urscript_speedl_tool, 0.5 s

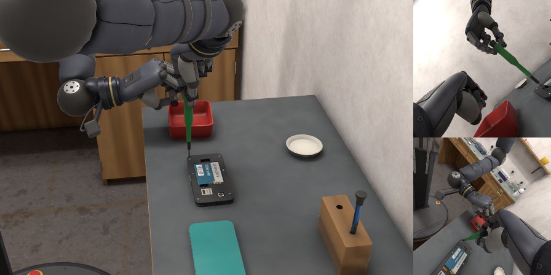R -33 464 820, 3 100 3, -38 -2 93, 1, tips 16 37 124, 16 61 124, 7 45 63, -10 43 56, -22 42 51. L -36 528 937, 85 49 20, -51 86 5, 0, tips 21 -44 81, 17 -48 124, 6 -44 74, -10 -40 66, -23 -38 60. Base. Camera 1489, 0 56 83, 100 1 0

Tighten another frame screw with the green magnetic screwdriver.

speedl(in_tool([-0.003, 0.003, 0.000, -0.10, 0.04, -2.05]), a=5) # right
rq_move(255) # right
set_thumb([0.000, 0.000, 0.000]) # right
set_index([0.000, 0.000, 0.000]) # right
set_middle([0.000, 0.000, 0.000]) # right
set_ring([0.000, 0.000, 0.000]) # right
set_little([0.000, 0.000, 0.000]) # right
speedl(in_tool([0.000, 0.000, 0.000, 0.00, 0.00, 0.00]), a=5) # left
rq_move(255) # left
set_thumb([0.000, 0.000, 0.000]) # left
set_index([0.000, 0.000, 0.000]) # left
set_middle([0.000, 0.000, 0.000]) # left
set_ring([0.000, 0.000, 0.000]) # left
set_little([0.000, 0.000, 0.000]) # left
set_base([0.000, 0.000, 0.000])
